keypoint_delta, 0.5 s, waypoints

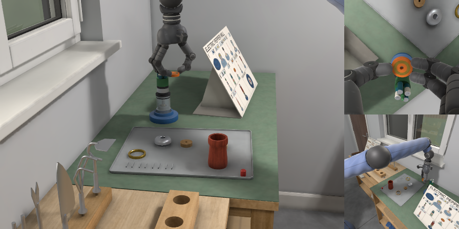R -8 451 1505, 1 100 0, -88 1 -47, 32, tips 0 -28 159, 15 26 160, -15 26 160. Base. Camera 647, -1 37 93, 100 3 0

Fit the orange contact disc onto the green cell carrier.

R473466543487500495513500509t500504498i500496498m500497499 B500500500
